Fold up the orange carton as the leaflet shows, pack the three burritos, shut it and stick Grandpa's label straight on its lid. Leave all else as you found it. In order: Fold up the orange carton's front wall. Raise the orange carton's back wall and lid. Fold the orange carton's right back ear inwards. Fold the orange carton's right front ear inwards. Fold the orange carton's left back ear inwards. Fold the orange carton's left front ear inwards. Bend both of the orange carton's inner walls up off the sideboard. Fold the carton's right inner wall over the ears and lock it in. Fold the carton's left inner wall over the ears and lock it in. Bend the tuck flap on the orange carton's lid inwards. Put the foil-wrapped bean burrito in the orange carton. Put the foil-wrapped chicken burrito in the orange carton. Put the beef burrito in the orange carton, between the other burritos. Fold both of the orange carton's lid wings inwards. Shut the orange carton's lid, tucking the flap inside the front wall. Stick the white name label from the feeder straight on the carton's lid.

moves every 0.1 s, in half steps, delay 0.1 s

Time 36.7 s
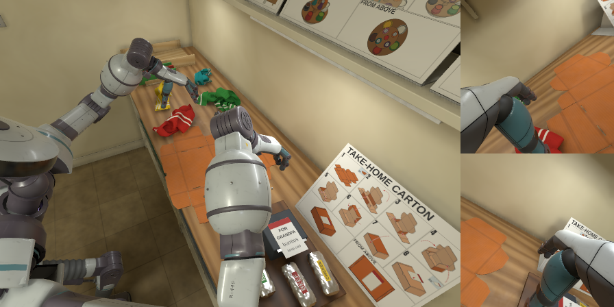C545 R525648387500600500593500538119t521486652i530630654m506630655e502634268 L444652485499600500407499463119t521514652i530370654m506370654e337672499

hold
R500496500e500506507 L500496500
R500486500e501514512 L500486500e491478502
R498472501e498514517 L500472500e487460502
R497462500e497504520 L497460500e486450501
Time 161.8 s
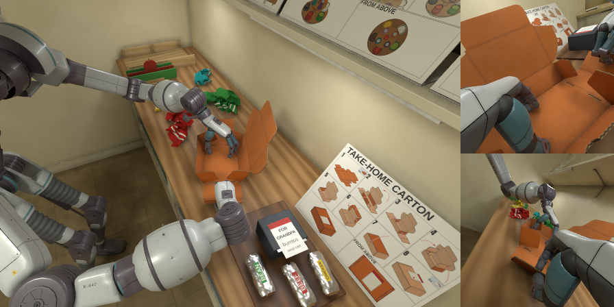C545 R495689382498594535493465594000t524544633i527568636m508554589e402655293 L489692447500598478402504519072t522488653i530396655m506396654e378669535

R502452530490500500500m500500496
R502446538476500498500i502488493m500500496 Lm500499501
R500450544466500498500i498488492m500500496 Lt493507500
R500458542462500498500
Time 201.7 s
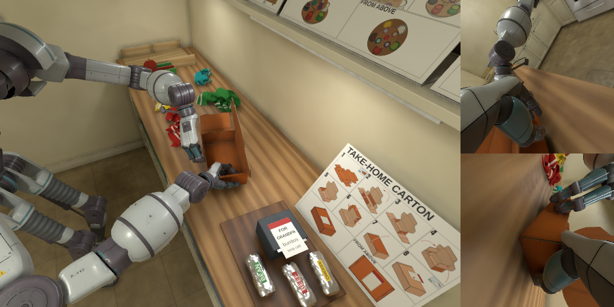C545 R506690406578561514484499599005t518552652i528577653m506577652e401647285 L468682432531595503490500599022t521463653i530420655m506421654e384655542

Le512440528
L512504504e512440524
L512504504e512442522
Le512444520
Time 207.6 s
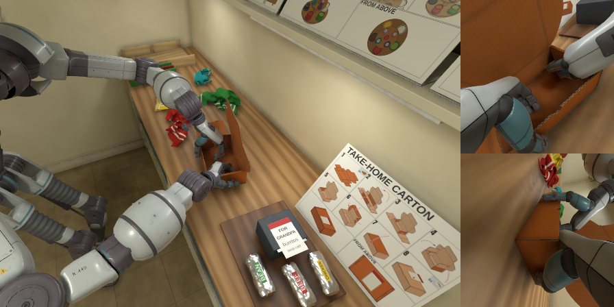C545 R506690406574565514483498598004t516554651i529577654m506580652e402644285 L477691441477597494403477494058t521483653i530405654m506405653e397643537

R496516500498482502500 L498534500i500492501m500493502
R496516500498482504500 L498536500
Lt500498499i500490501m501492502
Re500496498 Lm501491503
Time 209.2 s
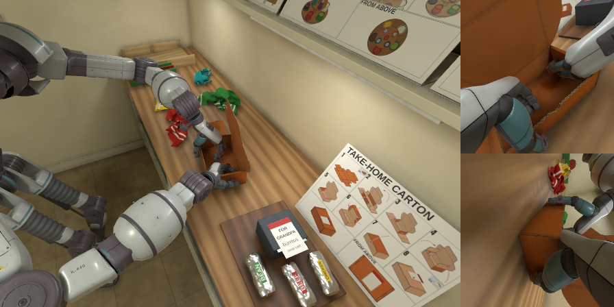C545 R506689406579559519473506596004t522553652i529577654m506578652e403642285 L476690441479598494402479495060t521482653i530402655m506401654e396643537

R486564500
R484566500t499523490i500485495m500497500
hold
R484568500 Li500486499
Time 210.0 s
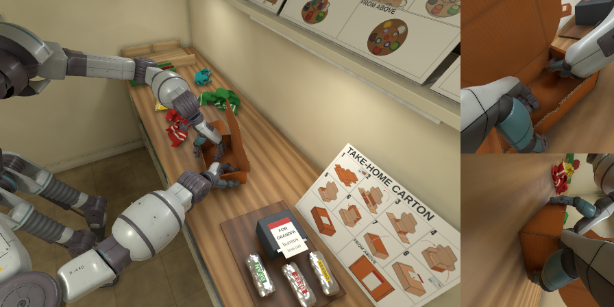C545 R507688406581556519473507596004t527553652i530577654m506577653e402644285 L476691441479598494402479495062t521482653i530399654m506401654e396643537

Li500490501
R484570498520496496500t498518493i499489497m500498499 L506538500i500491501m499488504
R482562500518498502500t499506498i500496499m500499500 L504528500
R482554502518498508500t500499500i500500499m500501500 L504518500i500492500
R484540504514498506500i501500500 L502508500498498510500e504492500
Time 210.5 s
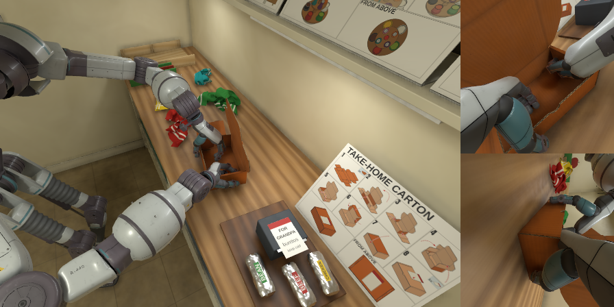C545 R506690406577561517475504597005t523553652i530578654m505578653e403643285 L476690441478597494403478494063t521482653i529398655m506401655e396643537

R490520504508496498500t504500499i501502500 L500494498i501495500
R490508504502496500500t502501499i501503501m500501500 L492468496i501499500m500489502
R490496504500498506500i501504501 L488438496i500507500
R480464500502498516500t501497499i501508501m500505500 L490410498i500509500m500506498
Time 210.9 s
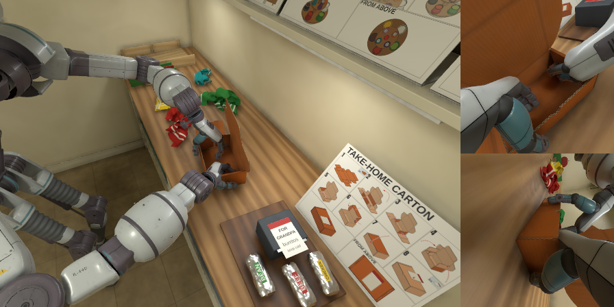C545 R505690406572567519476499597008t526549652i529577653m506579653e403643284 L475685440476597493403475494070t521482653i530393655m505391658e397641538

R472432494506500526500t498487500i501513501m500509501 L492400500500502502500t500499500i500499500m500501497e518452504
R470420492502500534500t496482501i500508501m500510501 L494416510500510498500t500495500i500499500m500504497
R474432494496500538500t496486501i500503500m500505501 L496444520502518494500t500492500i500502500m500505498
R480444506494500538500t497493501i500498500m500501501 L498474530502528492500t500490500i500508500m500509500
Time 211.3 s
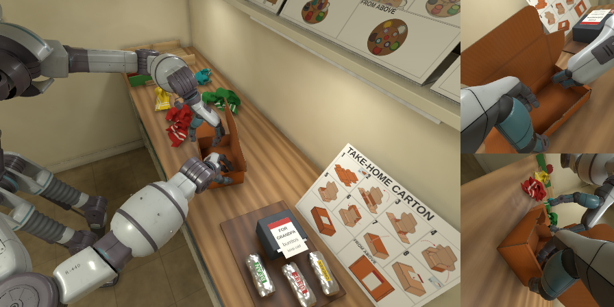C545 R498677405558579519477493597032t524537653i530589655m506588654e405636283 L473666441477597494403477498065t521480653i530396655m505394655e400633539

R486458518492500538500i500497500m500498501e542462530 L502490532500534490500t500491500i500511500m500511500
R488476534492498540500i500497500m500497500e550472550 L500502534500536488500t500491500i500511500m500511500
R490490548494498542500i500497500e554484564 L498502534500536486500t500492500i500512500m500511500
R492500558496498542500i500497500m500497500e554494574 L498502536500536486500t500493500i500511500m500511500
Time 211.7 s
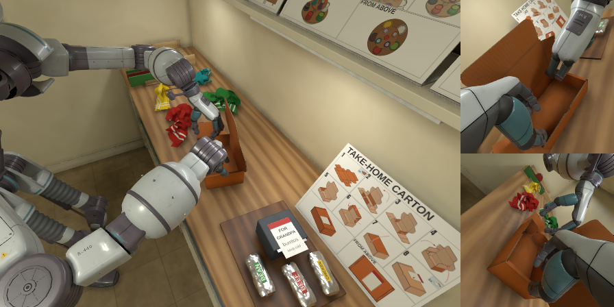C545 R494670409535593515478492597033t522532653i530586655m506587655e412629288 L473664448484599500404485521041t522469653i530409655m505407655e394630547

R492508558496498540500m500497500e550498576 L498506536500538486500t500498500i500506500m500511500
R496520554496498534500 L500502538500538486500t500497500i500506500m500506500
R498540546496498528500 L498502536500536488500t500502500i500502500m500501500
R502572530496498518500 L498504536500536488500t500493498i500507498m500501499
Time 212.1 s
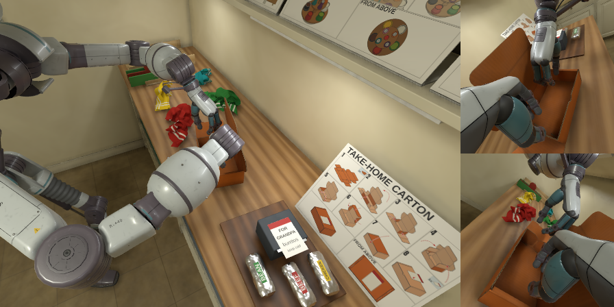C545 R492672421509599513479489597031t522532653i530583655m506583654e422628303 L474663456495600504412494547026t522465653i530418655m505419655e385628555

R506594516e502540532 L500504536500536486500t500499500i500502500m500502500
R504596506e494540516 L498504536498536486500t500495499i500504499m500503499
R502580502e492534510 L498504538498536488500t501490497i500507498m501504498
R502564500e492528508 L498504546494536490500t500501500i500499500m500501500
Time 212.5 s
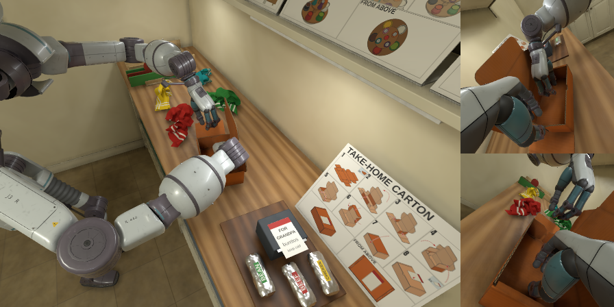C545 R493690424503599512479489597030t522532653i530583655m506583654e424635312 L474664463506600504427502568019t522461653i530422654m505420654e377628562

R498568502500500502500t499499500e494528512 L498508556488534492500
R502570502498500516500 L502518566482532496500t499507502
R506570504496500528500t500497501 L510520572478532498500
R508568504500500526500t502496502 L514522574476532498500
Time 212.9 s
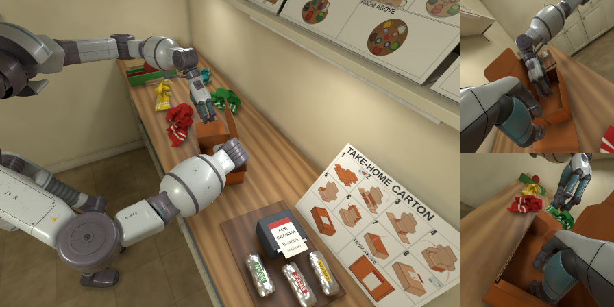C545 R493691424499600507480493598028t519535651i530583655m506583654e425635315 L472664474513599493447513584021t521462653i530421654m505421654e366626568

L514520574476532498500
Rt500495503 L510520568476532498500
Rt500500501i500496499m500499500 L508526562478530498500e494524496
Rt500508499i499491498m500496499 L508556550484522500500e496524494
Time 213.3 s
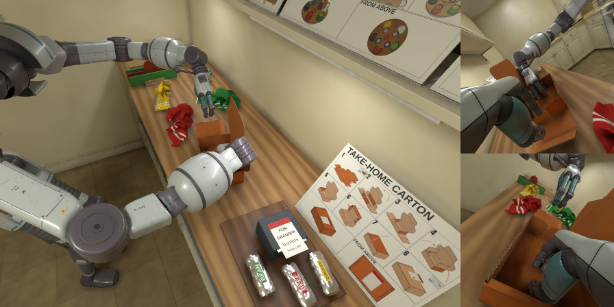C545 R494691424492600504481494598027t522535652i530583655m506583654e428634320 L472667488512596473468530590022t521463653i530421654m505421654e359630570

Rt501515496i499487496m500493498 L508580536492512502500
Rt501515497i500490497 L508564518
Rt501512498i500496499m500497499 L508528506
Rt501509499i500502501m500501500
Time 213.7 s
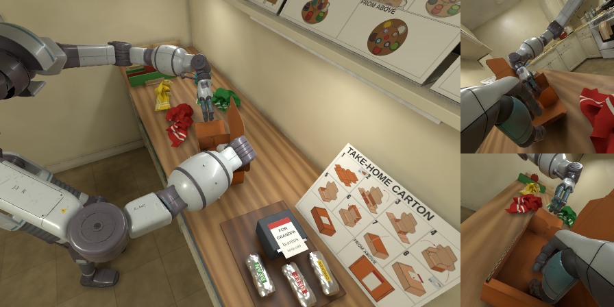C545 R494691423493600502481497598016t522538651i530571651m506577652e428634320 L472678494510594467475535590022t521463653i530421654m505421654e358636569

Rt499494502i500513503m500507502 L508506500
Rt499493503i500512503
Rt499492503
Rt499492503m500504502 L510508502
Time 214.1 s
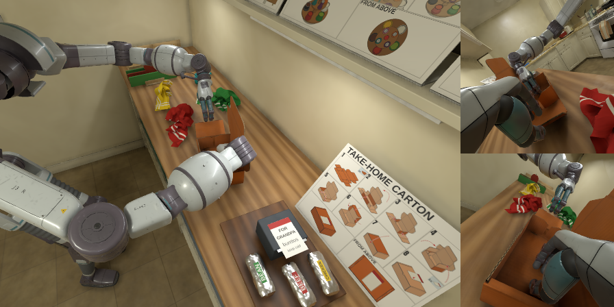C545 R494691424492600503481496598024t522536651i530582654m506581653e428634320 L472678494510594467475534590022t521463653i530421654m505421654e358636569

Rt499492503m500503501 L514508504
Rt499492503m500503501 L514508504
Rt499491503m500503501
hold
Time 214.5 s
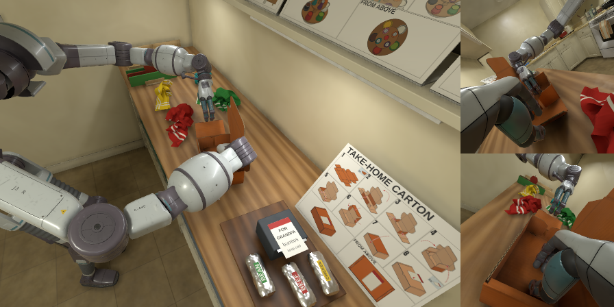C545 R494691424492600504481494598028t522536652i530583654m506584654e428634320 L473678494510594467474534590022t521463653i530421654m505421654e359636568

Rt499490503
L510506502
R494564500t499489504m501500501 L510508504
R494558500 L510512506500502502500
R496552500t499489503m500499500 L508514508500504502500
R496546500t499488502m499498499 L508514510500504500500
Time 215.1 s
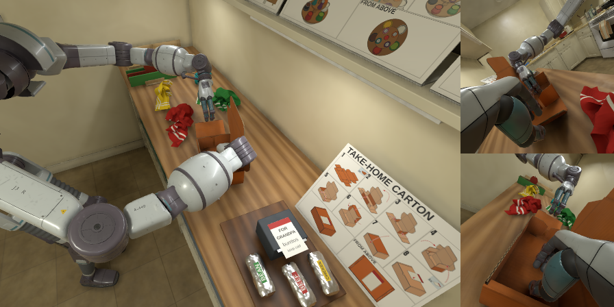C545 R493690424492600504480494598029t521535654i530583654m506585656e428634320 L473678495510594467475534591022t521463653i530421654m505421654e359636568

R496544498
L506508504500502502500
hold
Rt500489501
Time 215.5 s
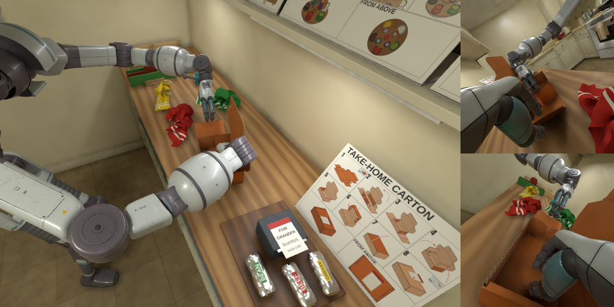C545 R493690425491599505480493598030t521533654i530583654m505583655e428635320 L473679496509594467477534591022t521463653i530421654m505421654e359637568

hold
hold
hold
R498544496 L502504496
hold
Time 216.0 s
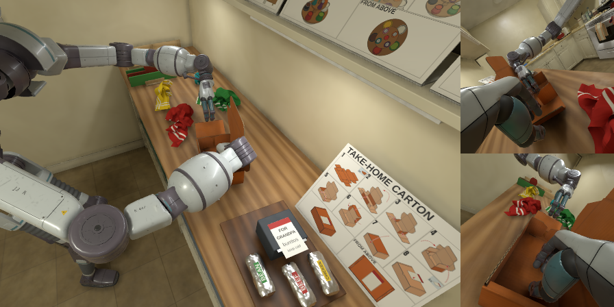C545 R493690424491599506480493598030t521533653i530583654m505583655e428635320 L473680496509594467477534591022t521463653i530421654m505421654e359637568

Rt501489501 L504506498500500500500
hold
hold
L508520486
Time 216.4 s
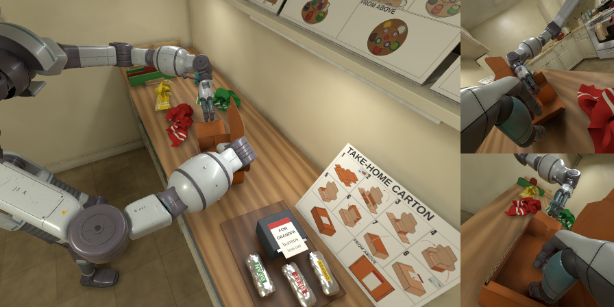C545 R493691424491599506480493598030t521533653i530583654m505583655e428635320 L473679496509594467477534591022t521463653i530421654m505421654e359637568

L512534474
L512542468
Rt501490503 L512534474
L510522482
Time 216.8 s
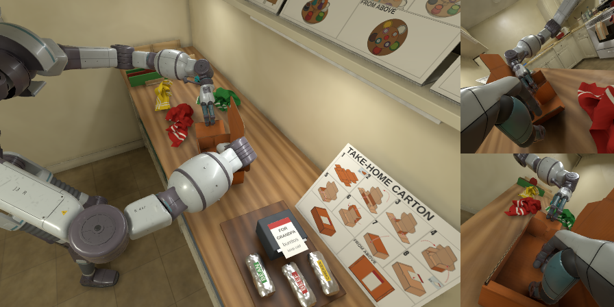C545 R493691424491599506480493598030t521532652i530583654m505583655e428635320 L474684492509594467477534591022t521463653i530421654m505421654e361639566

hold
L506506500
Rt501489502 Lt500498500i500501500m500502500
Lt500495500i500504500m500505500
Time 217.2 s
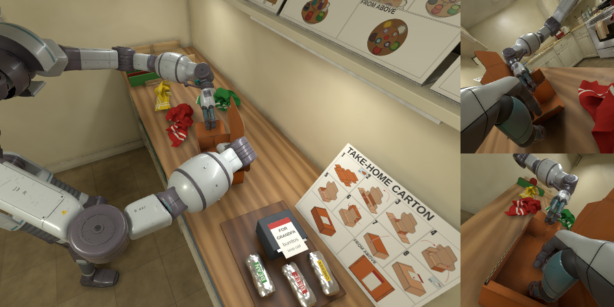C545 R493690424491599506480493598029t521533653i530583654m505583655e428635320 L474687489509594467477534591022t521463653i530421654m505421654e362641565

hold
Lt500496500i500505500m500505500
Lt500496500i500505500m500505500
Rt501488502 Lt500496500i500505500m500505500
